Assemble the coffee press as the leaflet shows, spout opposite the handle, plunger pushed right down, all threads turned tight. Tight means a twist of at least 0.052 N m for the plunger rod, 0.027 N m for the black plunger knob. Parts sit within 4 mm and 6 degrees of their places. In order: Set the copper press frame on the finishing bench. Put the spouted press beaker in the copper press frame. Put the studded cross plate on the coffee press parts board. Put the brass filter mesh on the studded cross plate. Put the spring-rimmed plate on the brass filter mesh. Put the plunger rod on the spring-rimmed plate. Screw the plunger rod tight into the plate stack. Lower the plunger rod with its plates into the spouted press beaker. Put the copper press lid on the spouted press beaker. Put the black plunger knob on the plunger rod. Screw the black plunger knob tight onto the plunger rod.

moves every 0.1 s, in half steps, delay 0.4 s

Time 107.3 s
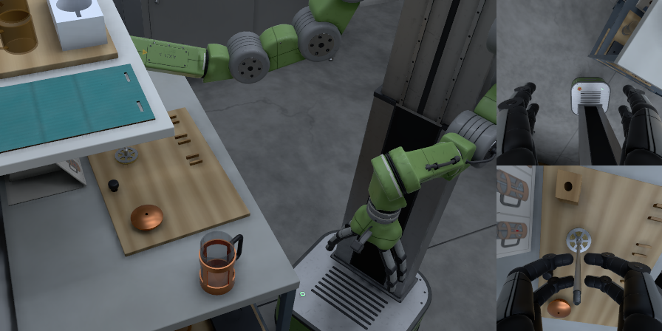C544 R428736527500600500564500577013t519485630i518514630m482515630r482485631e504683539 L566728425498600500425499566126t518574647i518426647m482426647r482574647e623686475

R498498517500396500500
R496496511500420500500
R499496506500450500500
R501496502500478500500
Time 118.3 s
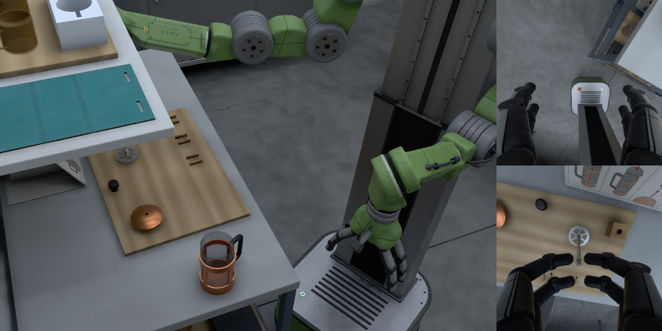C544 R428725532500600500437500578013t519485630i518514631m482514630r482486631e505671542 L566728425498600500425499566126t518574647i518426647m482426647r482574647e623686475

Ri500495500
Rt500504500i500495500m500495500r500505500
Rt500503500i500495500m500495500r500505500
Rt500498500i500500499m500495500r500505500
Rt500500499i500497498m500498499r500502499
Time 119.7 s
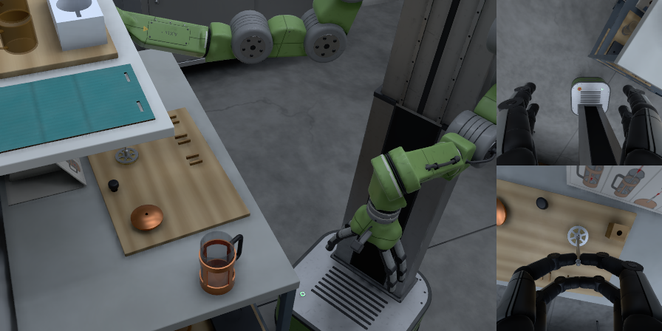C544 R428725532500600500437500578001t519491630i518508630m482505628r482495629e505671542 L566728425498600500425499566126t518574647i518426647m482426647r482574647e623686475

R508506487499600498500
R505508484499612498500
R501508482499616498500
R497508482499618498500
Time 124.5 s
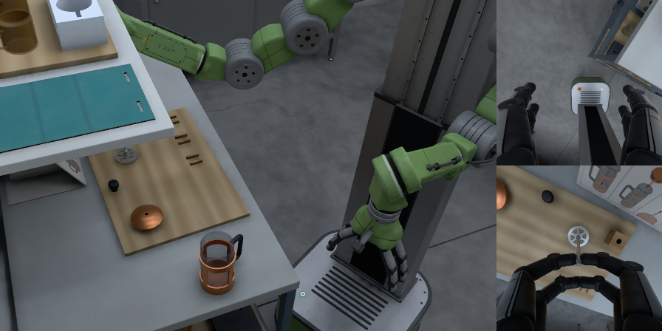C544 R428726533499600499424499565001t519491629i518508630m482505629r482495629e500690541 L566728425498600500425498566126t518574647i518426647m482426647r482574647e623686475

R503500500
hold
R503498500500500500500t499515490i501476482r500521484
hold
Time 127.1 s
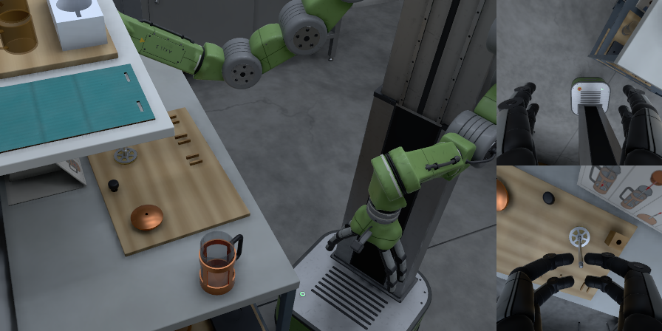C544 R427725532500600500424499564012t519486631i518514631m482514630r482485630e499689541 L566728425498600500425499566126t518574647i518426647m482426647r482574647e623686475

R501498502
R500496503499498498500
hold
R503498500500500500500
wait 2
Rt500503500i500497500m500498500r500502500
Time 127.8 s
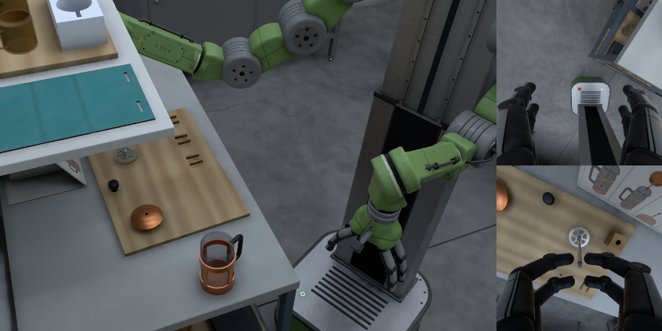C544 R426725532500600500423500564012t519486631i518514631m482514630r482485630e499688541 L566728425498600500425498566126t518574647i518426647m482426647r482574647e623686475

Rt500505500i500495500m500496500r500505500
Ri500495500m500496500
Rt500504500i500495500m500496500r500505500
Rt500504500i500495500m500496500r500505500
Rt500499500i500500499m500496501
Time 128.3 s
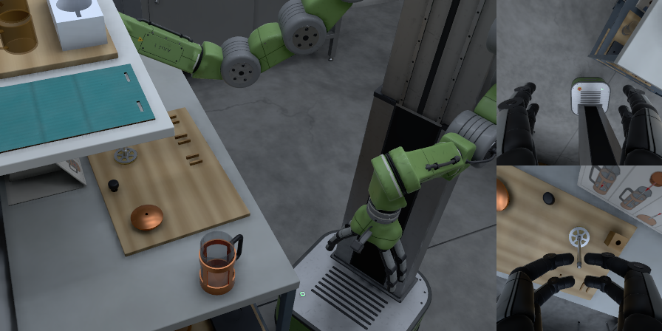C544 R427725532500600500423500564009t519488631i518513631m482513630r482486630e499688541 L566728425498600500425499566126t518574647i518426647m482426647r482574647e623686475

Ri500501499m500496500r500504500
R504498502t500502498i500496498m500498499r500502499
Rt500507496i500489495m500493495r500507495
Rt500510494i500484491m500488491r500512491
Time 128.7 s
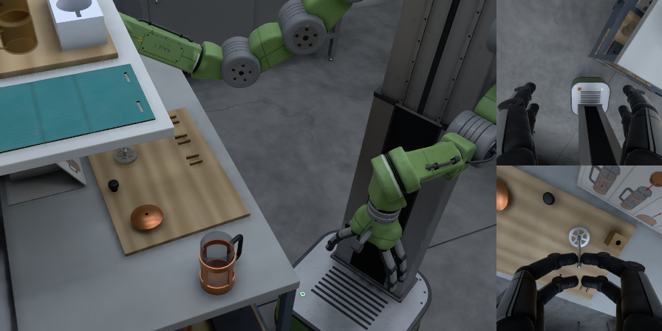C544 R426725532500600500423500564002t519492631i518509632m482509630r482493630e499688541 L566728425498600500425499566126t518574647i518426647m482426647r482574647e623686475

R504492499t500510494i500484490m500487491r500513491
R506472498498498501500
R511454494500494503500t500507496i500489493m500491495r500509495
R525456483498482504500i500490494m500493496r500507496
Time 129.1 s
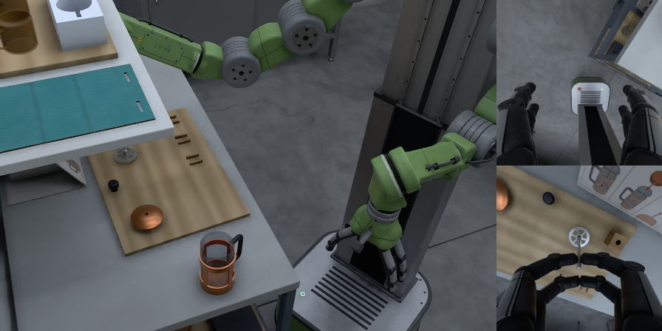C544 R427725532500600500423500564001t519492630i518508630m482506630r482495630e499688541 L566728425498600500425499566126t518574647i518426647m482426647r482574647e623686475

R539468473498470504500t499505497i500491495m500494497r500506497
R546474468499464506500t499506496i500490494m500493496r500508496
R545476466499462506500t500507496i500488493m500491495r500509495
R545478466498462504500t500508495i500487492m500490494r500510494
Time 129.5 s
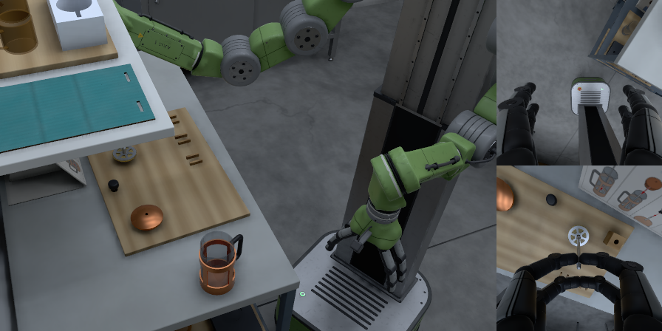C544 R429719530498600499419499559000t519492631i518508631m482506629r482495629e501685540 L565728425498600500425499566126t518574647i518426647m482426647r482574647e623686475

R543480465496462505500t500509494i500485490m500488492r500512492
R542480466496462505500t500510493i500484489m500487491r500513491
R542478466498462504500
R542476466501462504500
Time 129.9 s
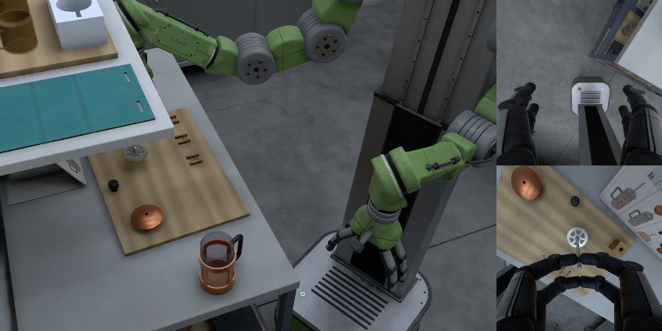C544 R437714524495600498408496538000t518492631i518508631m482506630r482495630e510683539 L566728425498600500425499566126t518574647i518426647m482426647r482574647e623686475

R541478461501462504500
R537476459501462504500
R533476457501462504500
R532476456501464504500
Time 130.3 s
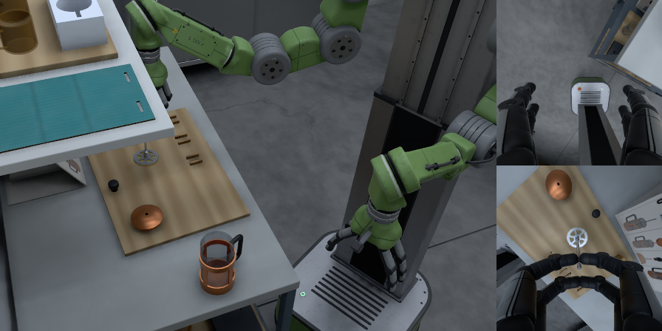C544 R445710517492599494401492511000t518492631i518508631m482506629r482495629e518682537 L566728425498600500425499566126t518574647i518426647m482426647r482574647e623686475

R529476453502464503500
R527472449504462505500
R526472448504462505500
R523472448505462504500
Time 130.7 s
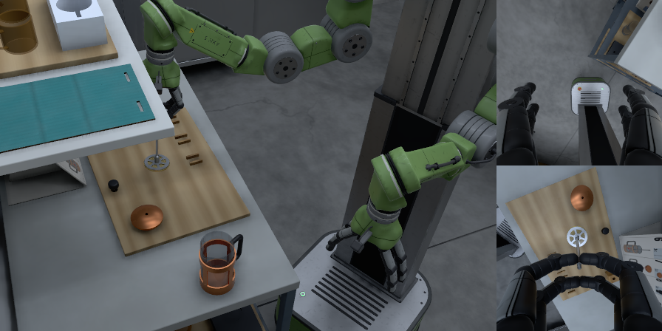C544 R452705508489599493402488483000t518492631i518508631m482506629r482495629e523679535 L566728425498600500425499566126t518574647i518426647m482426647r482574647e623686475

R522472446506464505500
R522470446505464506500
R522472446504462505500
R523472445504462505500
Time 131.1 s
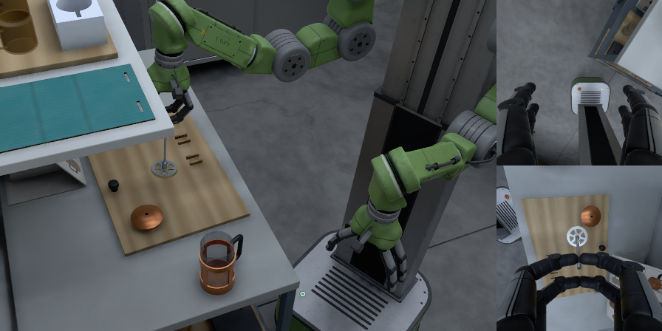C544 R458700497488599493411486456000t518492631i518508631m482506629r482495629e525675531 L566728425498600500425499566126t518574647i518426647m482426647r482574647e623686475

R526474445505464506500
R529478443505464506500
R533482440504462505500
R536484438502462503500e510476477 Le499502498
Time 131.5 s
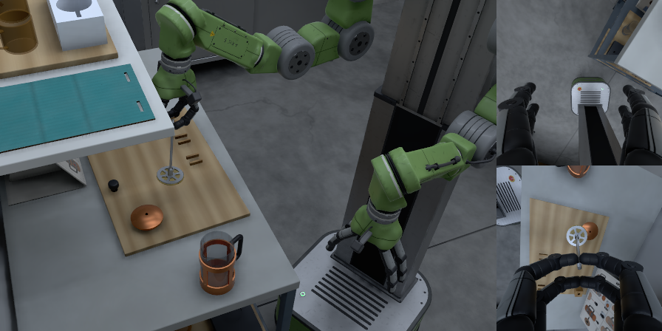C544 R462695485486599494428486433000t518492631i518508631m482506629r482495629e526670526 L566728425498600500425499566126t518574647i518426647m482426647r482574647e623686475

R539488438502462503500e513478478 Le499504498
R543490437501462504500
R546494435500462503500
R548498434500462503500
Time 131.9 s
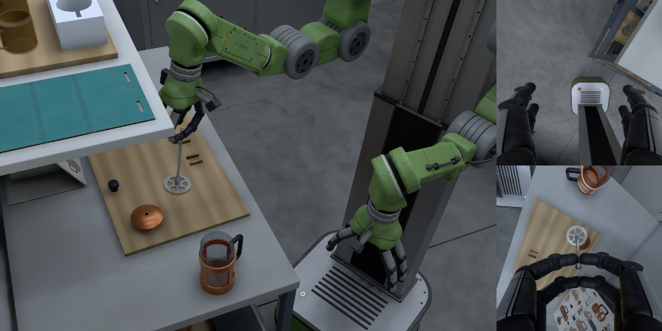C544 R467690472484598493450486415000t518492631i518508631m482506629r482495629e528666520 L566728425498600500425499566126t518574647i518426647m482426647r482574647e623686475

R549500433500462503500
R552500433498462501500
R552500433498462501500
R552500433500462503500
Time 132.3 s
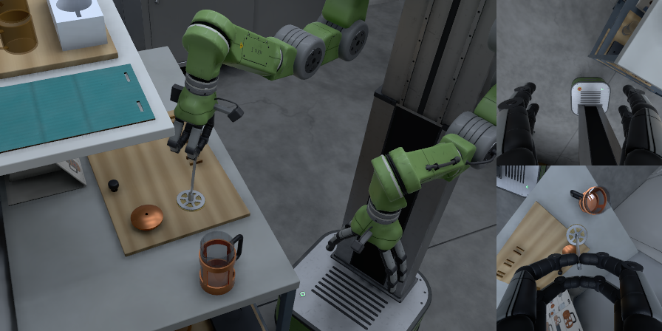C544 R476689457484598490476487404000t518492631i518508631m482506629r482495629e531664515 L566728425498600500425498566126t518574647i518426647m482426647r482574647e623687475

R551500434500464503500
R549500435497464502500
R545500441497466502500
R533500457498476501500
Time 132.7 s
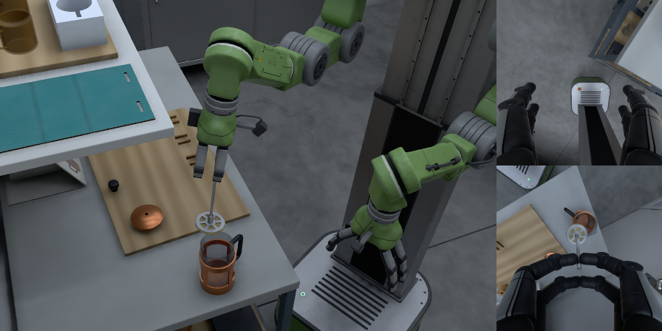C544 R488690440486598486508487401000t518492631i518508631m482506629r482495629e533664507 L566728425498600500425499566126t518574647i518426647m482426647r482574647e623687475

R519498476498484501500
R512498489
R506498495497496500500
hold
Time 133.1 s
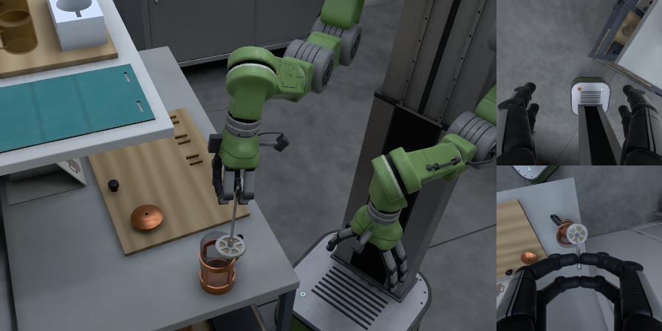C544 R497690428488598483529487405000t518492631i518508631m482506629r482495629e535663501 L566728425498600500425498566126t518574647i518426647m482426647r482574647e623687475

R501498502500498500500
hold
hold
hold
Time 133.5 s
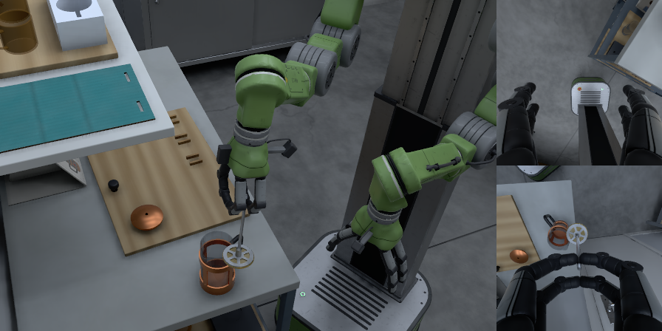C544 R499691425489598482535487407000t518492631i518508631m482506629r482495629e535663500 L566728425498600500425498566126t518574647i518426647m482426647r482574647e623687475

hold
hold
R499498506
hold
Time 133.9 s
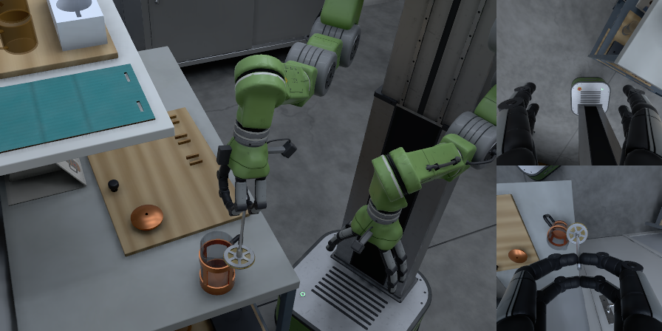C544 R499691425489598482535487407000t518492631i518508631m482506629r482495629e535663499 L566728425498600500425498566126t518574647i518426647m482426647r482574647e623687475

hold
Rt500510494i499484488
hold
hold
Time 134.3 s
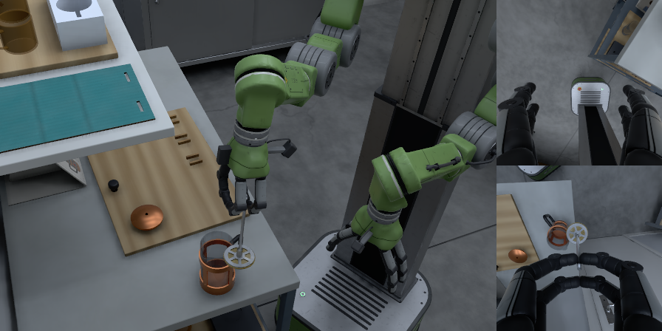C544 R499691425489598482535487407000t518492631i518508631m482506629r482495629e535663500 L566728425498600500425498566126t518574647i518426647m482426647r482574647e623687475

hold
hold
hold
hold
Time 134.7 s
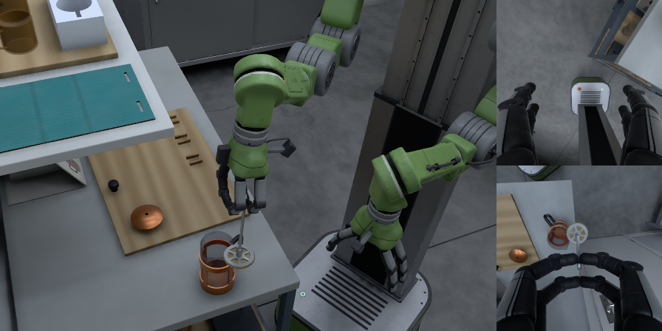C544 R499691425489598482535487407000t518492631i518508631m482506629r482495629e535663500 L566728425498600500425498566126t518574647i518426647m482426647r482574647e623687475

Ri499483488
R500498503
R488500514
R473504531
R461506542i499483488
R458508544i499483488
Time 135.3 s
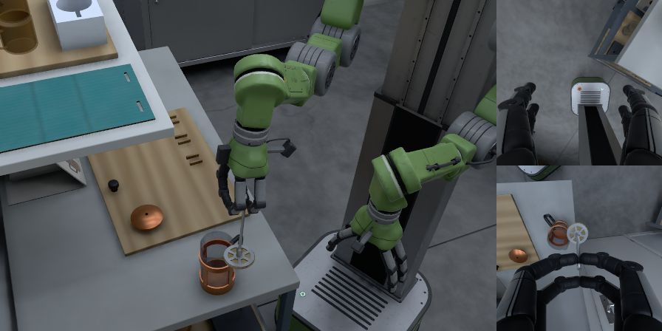C544 R499691425489598482535487407000t518492631i518508631m482506629r482495629e535663500 L566728425498600500425498566126t518574647i518426647m482426647r482574647e623687475

R463510538i499483488
R472514529i499483488
R484512519i499483488
R497512510i499483488
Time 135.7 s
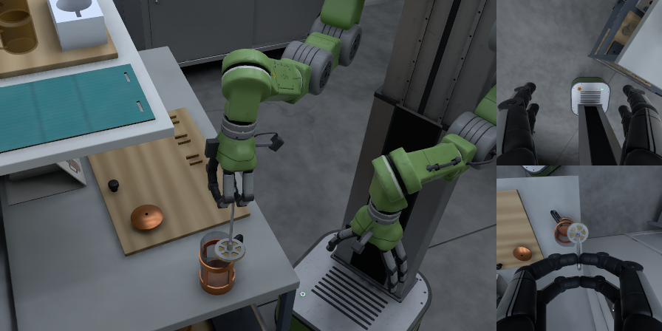C544 R491692433489598482535486407000t518492631i518508631m482506629r482495629e533665504 L566728425498600500425498566126t518574647i518426647m482426647r482574647e623687475

R502508506i499483488
R503502508i499483488
R503500510i499483488
R502504509i499483488
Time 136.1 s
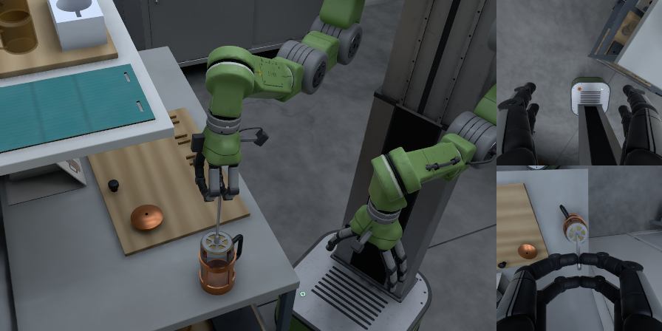C544 R487695437489598482535487407000t518492631i518508631m482506629r482495629e532667507 L566728425498600500425498566126t518574647i518426647m482426647r482574647e623687475

R502508506i499483488
R502508503i499483488
Ri499483488
R501500502i499483488
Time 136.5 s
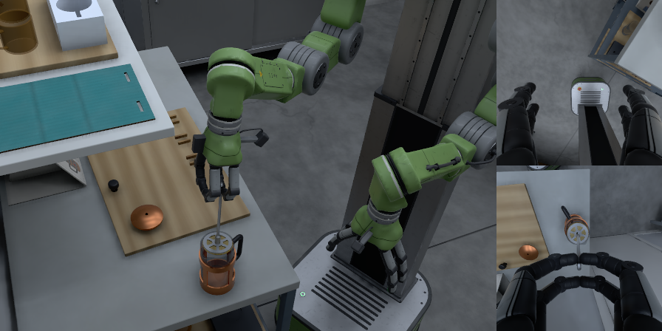C544 R487696438489598482535487407000t518492631i518508631m482506629r482495629e532669508 L566728425498600500425498566126t518574647i518426647m482426647r482574647e623687475

Ri498483488
Ri498483488
R501500502i498483488
R502514496505500496500i498483488
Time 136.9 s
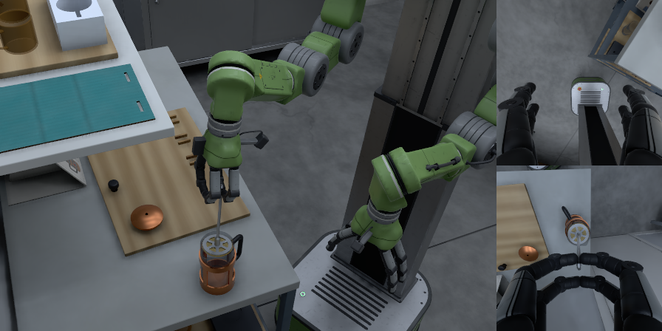C544 R487698438489598482535487407000t518492631i518508631m482506629r482495629e532669508 L566728425498600500425498566126t518574647i518426647m482426647r482574647e623687475

R500534490511500494500i498483488
R498546487514502492500i498483488
R499552486516502491500i498483488
R499552486516500491500i498483488
R498552487514500492500i498483488
R500552490508500494500i498483488
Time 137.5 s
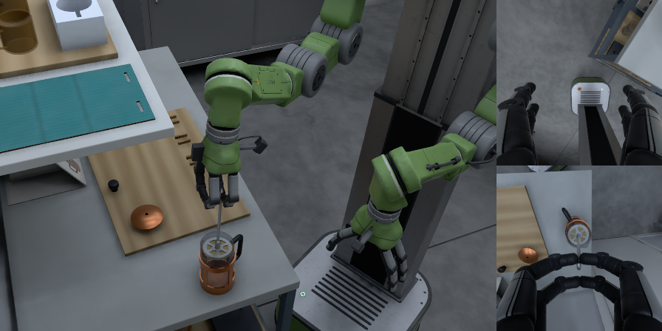C544 R487703437492599487535491407000t518492631i518508631m482506629r482495629e530669505 L566728425498600500425498566126t518574647i518426647m482426647r482574647e623687475

R502552496505500496500i498483488
R503548500i498483488
R501540502i498483488
R501528502i498483488
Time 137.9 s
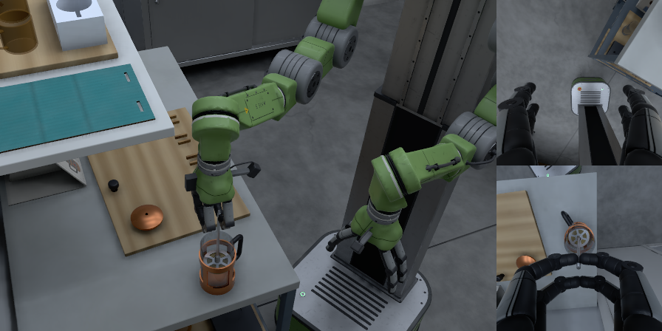C544 R487715433499600499534499406000t518492631i518508631m482506629r482495629e527669498 L566728425498600500425498566126t518574647i518426647m482426647r482574647e623687475

R501516502i498483488
R502508503i498483488
R502504503i498483488
Ri498483488
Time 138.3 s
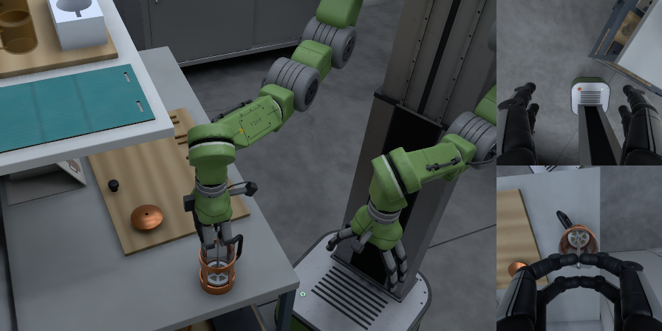C544 R487725433500600500534500406000t518492631i518508631m482506629r482495629e527673498 L566728425498600500425498566126t518574647i518426647m482426647r482574647e623687475

Ri498483488
R501498502i498483488
Ri498483488
Ri498483488
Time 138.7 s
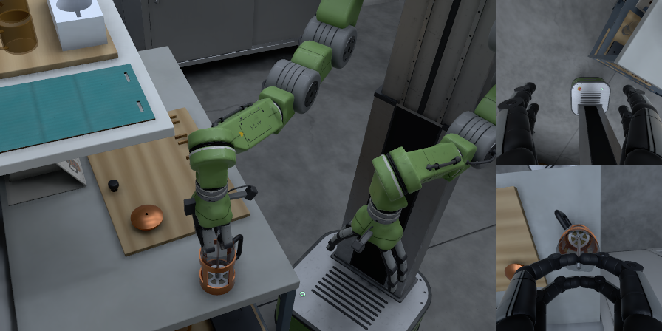C544 R487726433500600500534500406000t518492631i518508631m482506629r482495629e527674498 L566728425498600500425498566126t518574647i518426647m482426647r482574647e623687475

Ri498483488
Ri498483488
Ri498483488
Ri498483488
R501498502
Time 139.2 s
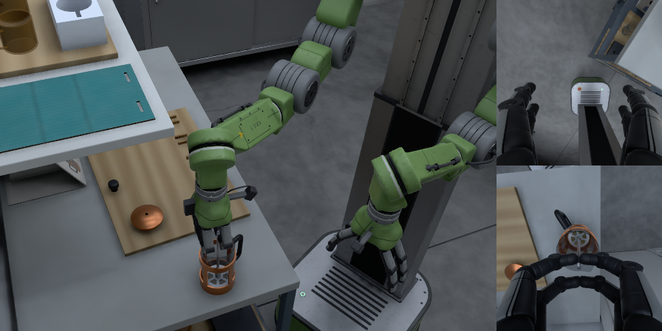C544 R487726433500600500534500406000t518492631i518508631m482506629r482495629e527674498 L566728425498600500425498566126t518574647i518426647m482426647r482574647e623687475

Rm500488491r500512491
Rt500505497i500490494m500494496r500506496
Rt500501500i500499500m500501500r500499500
Rt500499500i500501500m500502500r500498500
Rt500498500i500502500m500503500r500497500
Rt500497500i500502500m500503500r500497500
Rt500497500i500503500m500503500r500497500
Rt500493500i500507500m500508501r500491501
Rt500489500i500512500m500513501r500486501
Rt500485501i500516500m500516501r500483501
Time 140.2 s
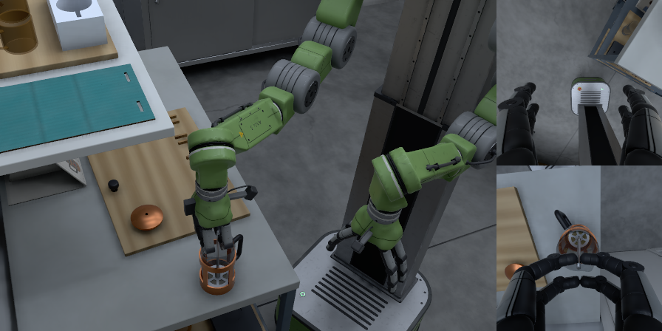C544 R487726433500600500534500406004t518490631i518510631m482509629r482492629e527674498 L566728425498600500425498566126t518574647i518426647m482426647r482574647e623687475

Rt500484502i500518502m500518503r500482503
Rt500485507i500518509m500517510r500482510
Rt500485514i500517515m500517515r500483515
Rt500482512i500513511m500513511r500487511
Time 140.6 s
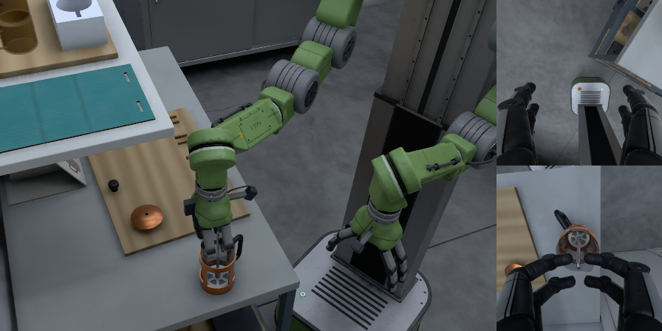C544 R487726433500600500534500406023t518480631i518519631m482519630r482481630e527674498 L566728425498600500425498566126t518574647i518426647m482426647r482574647e623687475

Rt500482507i500517506m500517506r500483506
Rt500482502i500518502m500518502r500482502
Rt500488499i500515500m500515500r500485500
hold
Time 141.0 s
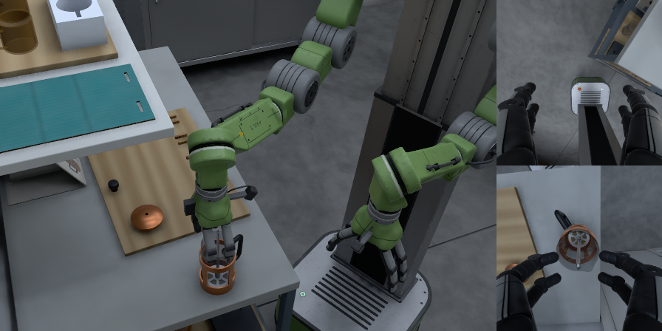C544 R487726433500600500534500406068t519459643i518542644m482542644r482458643e527674498 L566728425498600500425498566126t518574647i518426647m482426647r482574647e623687475

hold
Ri500501500m500501500r500499500
hold
hold
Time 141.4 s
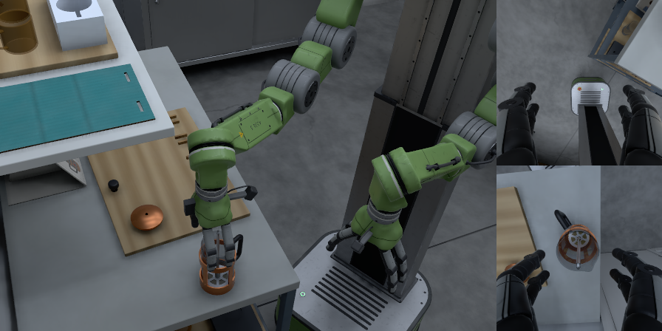C544 R487726433500600500534500406108t519438647i518562647m482562647r482438647e527674498 L566728425498600500425498566126t518574647i518426647m482426647r482574647e623687475

hold
R501488502
R501466504
R486458515
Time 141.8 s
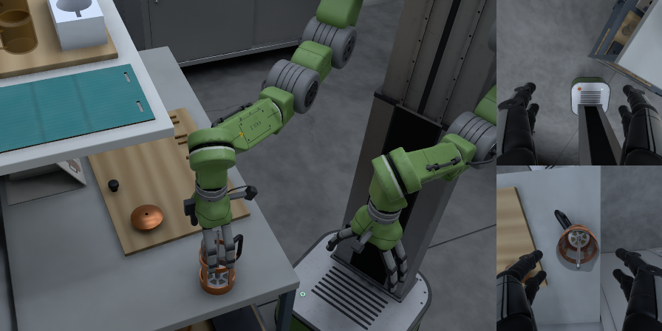C544 R487726433500600500534500406110t519437646i518563646m482563647r482437646e527674498 L566728425498600500425498566126t518574647i518426647m482426647r482574647e623687475

R457472540
R433496558
R421516568
R416530571
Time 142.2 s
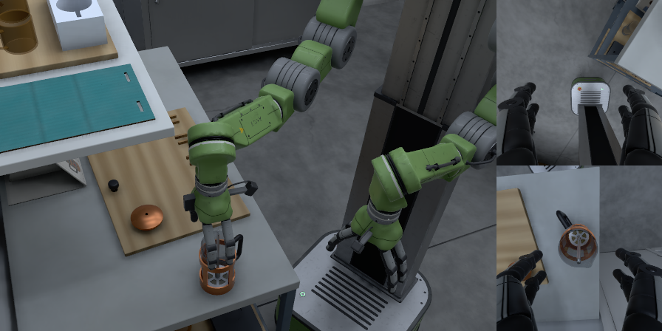C544 R486720434500600500534500406110t519437646i518563647m482563647r482437646e527671498 L566728425498600500425498566126t518574647i518426647m482426647r482574647e623687475

R420538573
R427544573
R433550573
R438554574
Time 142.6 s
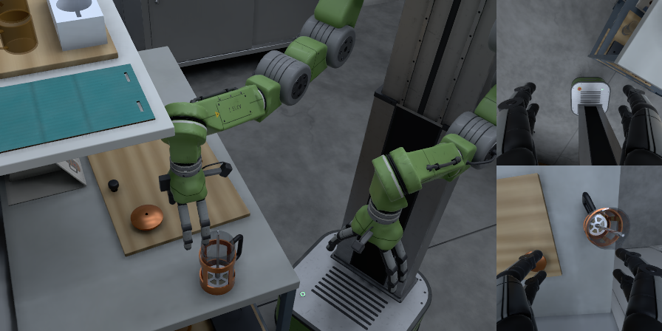C544 R469723447500600500534500406110t519437646i518563647m482563647r482437646e520672505 L566728425498600500425498566126t518574647i518426647m482426647r482574647e623687475

R444554572
R453548563
R465536547
R479522528
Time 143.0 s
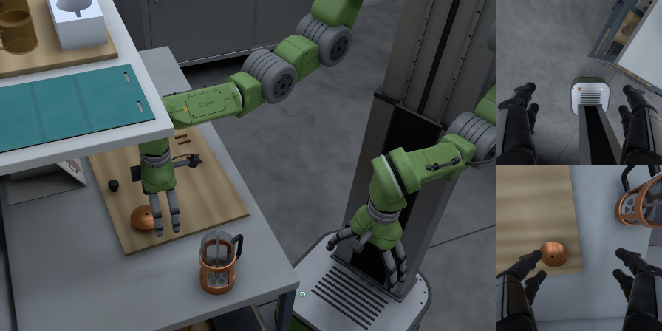C544 R454734463501600500534500406110t519437646i518563647m482563647r482437646e514677512 L566728425498600500425498566126t518574647i518426647m482426647r482574647e623687475

R492508513501500502500
hold
hold
hold
